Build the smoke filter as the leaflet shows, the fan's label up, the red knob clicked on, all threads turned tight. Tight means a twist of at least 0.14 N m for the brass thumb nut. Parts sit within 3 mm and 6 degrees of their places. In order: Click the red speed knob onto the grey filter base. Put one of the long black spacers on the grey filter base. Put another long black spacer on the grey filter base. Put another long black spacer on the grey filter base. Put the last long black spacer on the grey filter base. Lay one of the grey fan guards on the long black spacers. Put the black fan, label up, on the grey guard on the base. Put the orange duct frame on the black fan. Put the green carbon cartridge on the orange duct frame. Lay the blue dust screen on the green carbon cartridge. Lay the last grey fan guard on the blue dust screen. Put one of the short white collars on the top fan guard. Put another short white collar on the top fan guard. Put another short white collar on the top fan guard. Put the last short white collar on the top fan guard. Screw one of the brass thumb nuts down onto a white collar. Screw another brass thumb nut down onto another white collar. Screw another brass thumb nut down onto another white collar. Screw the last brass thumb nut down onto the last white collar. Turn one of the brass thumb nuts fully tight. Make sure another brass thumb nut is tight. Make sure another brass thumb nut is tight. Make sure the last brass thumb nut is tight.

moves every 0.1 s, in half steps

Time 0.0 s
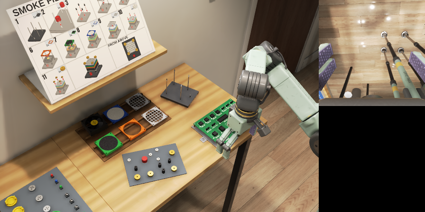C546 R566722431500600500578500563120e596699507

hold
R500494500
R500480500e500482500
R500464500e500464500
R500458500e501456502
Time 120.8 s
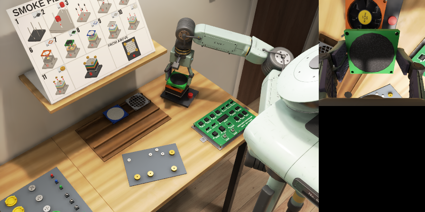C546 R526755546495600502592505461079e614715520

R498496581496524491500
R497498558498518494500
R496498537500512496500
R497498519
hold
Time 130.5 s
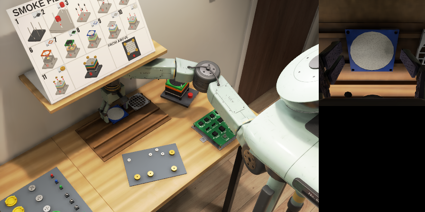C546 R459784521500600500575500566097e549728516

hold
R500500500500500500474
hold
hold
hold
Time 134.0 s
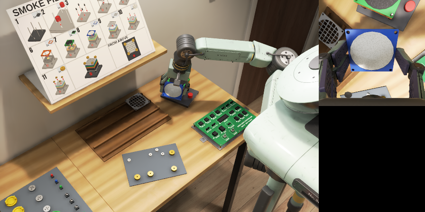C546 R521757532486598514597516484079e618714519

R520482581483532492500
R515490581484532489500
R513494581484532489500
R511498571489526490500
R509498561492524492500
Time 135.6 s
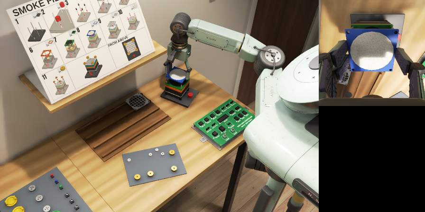C546 R525759557500600501587500450079e607715522

R500512500
R500510500
R500510500
R500512500
R500514500
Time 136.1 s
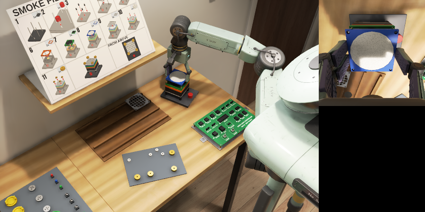C546 R525762557500600501587500450079e607716522

R500510500500498500500
R498506501
R498504501
R499504498
hold
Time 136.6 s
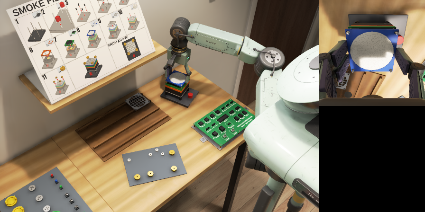C546 R525764557500600501587500451079e607717522

R502502499500502500500
hold
R501502502
R501502502
R500504500
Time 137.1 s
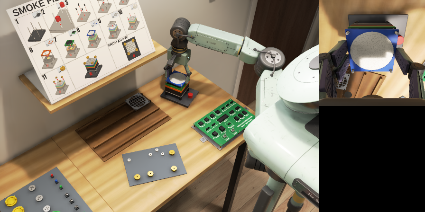C546 R525764557500600501587500450079e608717522

R500510500
R500516500
R500512500
hold
hold
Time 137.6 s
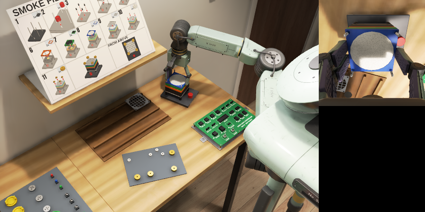C546 R525767557500600501587500450079e608718523

R500502500500498500516
hold
hold
hold
hold
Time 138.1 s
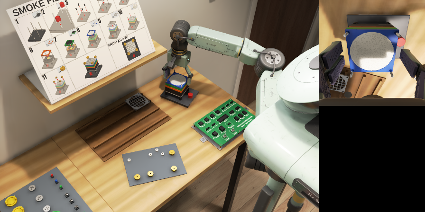C546 R525767557500600501587500451096e608718523

hold
R498496501
R500480500
R499462498
R498454496498498501500
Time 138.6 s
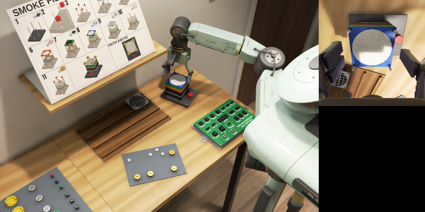C546 R525763557500600501587500451096e607716522

R494458492497494503500
R486472478497486508500
R479484466497480512500
R472492455496474515500
R470494452494470516500
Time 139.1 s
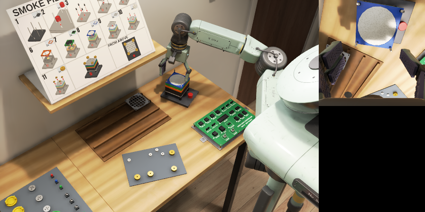C546 R521756550492600497593506463096e608716522

R466494452495468518500
R467496453497468519500
R466500458497470519500
R466504462498468520500
R465508469500468520500
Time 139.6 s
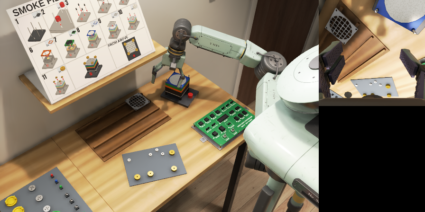C546 R512756538476597490597523494096e610722523

R464508478502470519500
R464508487502470519500
R463510494504468520500
R460510502506468519500
R459512505508468518500
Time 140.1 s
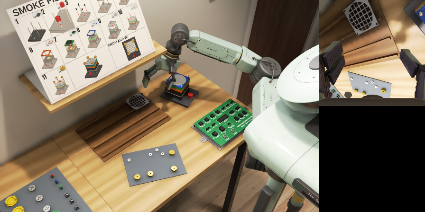C546 R503758536465593485591537519096e607731526

R458518509510468518500
R461524515512468517500
R465530520513468516500
R471536524515468515500
R478538525517472514500
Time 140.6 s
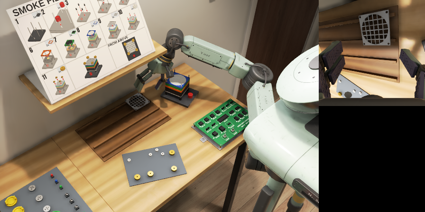C546 R493766541456588483573546551096e602740527

R481534521514476511500
R489524516510484509500
R493514509507490506500
R498508505
hold
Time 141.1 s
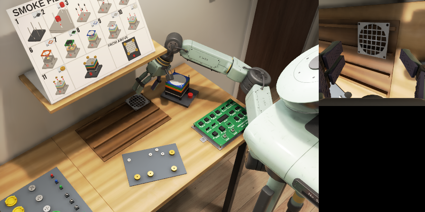C546 R490770544453587484564546562096e601745528

R500500500500500500500
hold
R497500499
R485508496
R472516490
R465522489
R467522488501500497500
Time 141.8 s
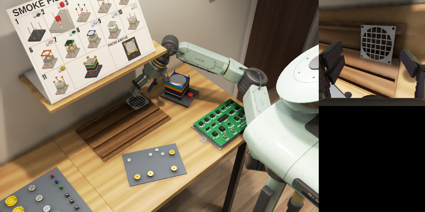C546 R486773542453587484564546562096e597746528

R480518494504502489500
R489514496507500482500
R497512499508500477500
R497512499508500477500
R497512499508500477500
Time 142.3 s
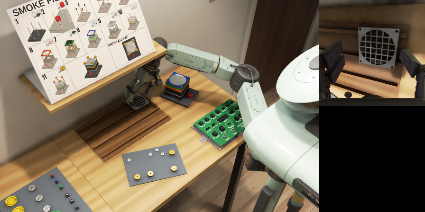C546 R482777541467594488570533564096e588741528

R497512499508500477500
R497512499508500477500
R497512499510500478500
R497512499510500478500
R497512499508500477500
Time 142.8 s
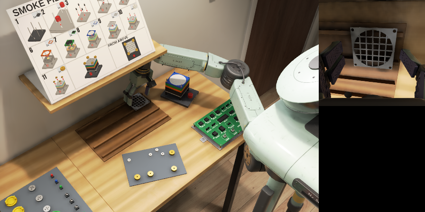C546 R482780541486599496574513566096e577734526

R497512499506500480500
R497510499505500482500
R499510498504500489500
R500510500502500495500
R500508500501500497500
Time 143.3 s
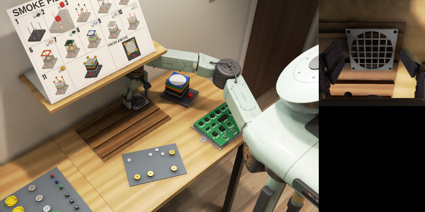C546 R481783541499600500575501566096e570732524

hold
hold
R501500502500500500475
hold
R500500500
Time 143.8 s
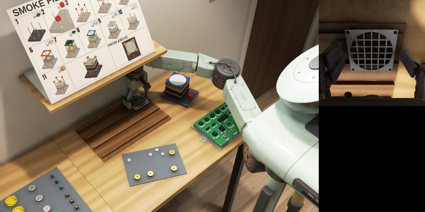C546 R481784541500600500575500566093e569733524

hold
hold
hold
hold
hold
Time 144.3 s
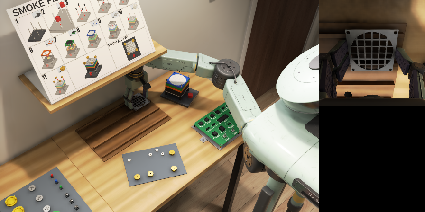C546 R481784541500600500575500566080e569733524

R500498500501500502500
R500494500503500503500
R502490499507502506500
R501490497511502510500
R501490497518502516500
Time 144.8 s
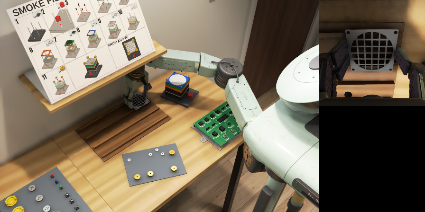C546 R481783541497600503576500565079e573732525

R502490499521502519500
R504490498521504519500
R503492497521504517500
R505492496521504517500
R511488491521506519500
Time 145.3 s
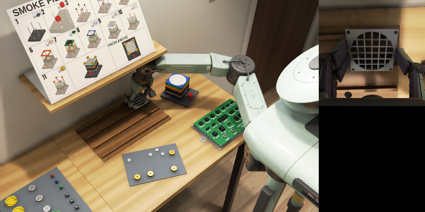C546 R482780540480595525578500563079e584729526

R524484485518510521500
R546478471511516521500
R569472459504522520500
R584470457495526513500
R587472460484530509500
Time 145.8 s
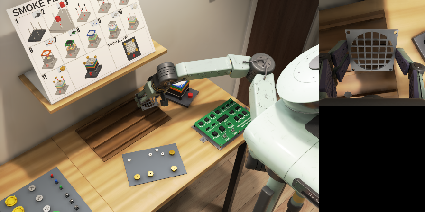C546 R496774532469588537586510550079e603726525

R580474469479530502500
R573472477478530501500
R565468485478530499500
R557466491478530499500
R550462500480532498500e526490491
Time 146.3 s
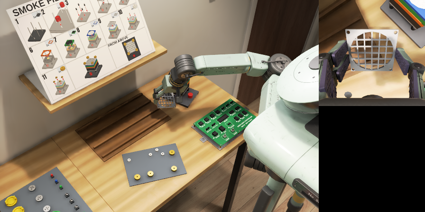C546 R514766526475593528596519522079e617724522

R544460511480532498500
R536462523481532495500
R530468535480532494500
R522474545482532493500
R515482555482530495500
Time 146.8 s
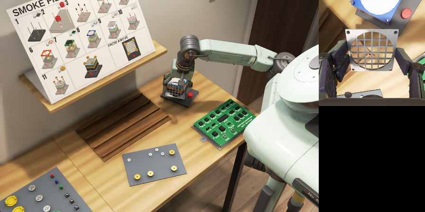C546 R523758532484597518598517494079e619720520

R508488560484530494500
R507492562484530494500
R506496563485530491500
R504498564487530490500
R503498557490526491500
